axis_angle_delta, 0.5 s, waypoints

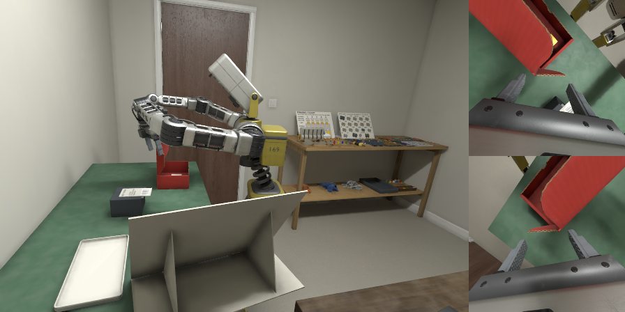R 508 -213 202, -24 11 -97, 42 91 0, 82. L 466 52 202, -19 -17 -97, -68 74 0, 82. Base. Camera 157 1174 517, -4 -96 -28, -100 3 6

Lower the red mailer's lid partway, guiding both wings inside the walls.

right position: -0.9 2.3 -0.9; rotation: -0.03 0.00 -1.00 1.9; gripper: 6.3
left position: -0.2 -2.3 -0.9; rotation: -0.07 -0.07 1.00 1.5; gripper: 6.3
base: 0.0 0.0 0.0
